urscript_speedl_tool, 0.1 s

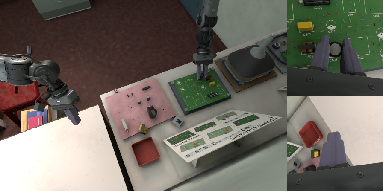R -259 697 235, 28 80 -53, -93 36 5, 0. L 317 895 558, 6 77 -63, -100 0 -10, 23. Base. Camera 970, 0 90 44, 100 0 0

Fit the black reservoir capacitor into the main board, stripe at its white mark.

speedl(in_tool([0.000, 0.000, 0.000, 0.00, 0.00, 0.00]), a=5) # right
rq_move(254) # right
speedl(in_tool([-0.009, -0.001, 0.011, 0.00, 0.00, 0.00]), a=5) # left
rq_move(255) # left
set_base([0.000, 0.000, 0.00])
